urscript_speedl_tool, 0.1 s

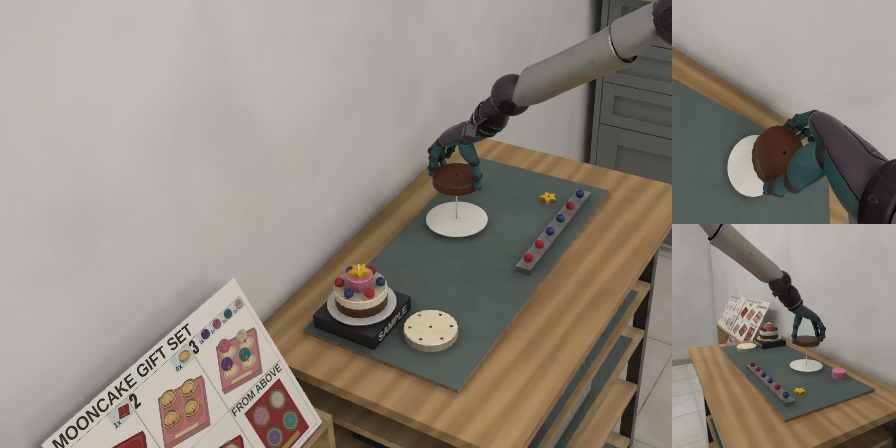R 156 1069 1672, 0 100 0, -78 0 63, 87, tips 15 -3 124, 22 100 125, 4 99 125, -12 95 122, -28 95 107. Camera 1191, -5 57 82, 100 8 0

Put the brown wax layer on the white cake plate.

speedl(in_tool([-0.005, 0.001, 0.103, 0.00, 0.00, 0.00]), a=5)
rq_move(61)
set_thumb([0.000, 0.000, 0.000])
set_index([0.000, 0.000, 0.000])
set_middle([0.000, 0.000, 0.000])
set_ring([0.000, 0.000, 0.000])
set_little([0.000, 0.000, 0.000])
